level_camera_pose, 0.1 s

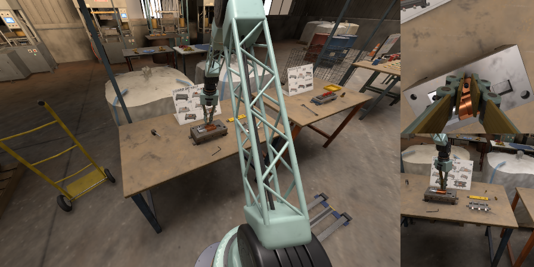R 60 662 883, 0 100 0, 100 1 -9, 14. Base. Camera 775, 0 67 75, 100 0 0
R515665471500600500600501491014 B500500500

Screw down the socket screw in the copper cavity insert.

R514666471500600500599500516022
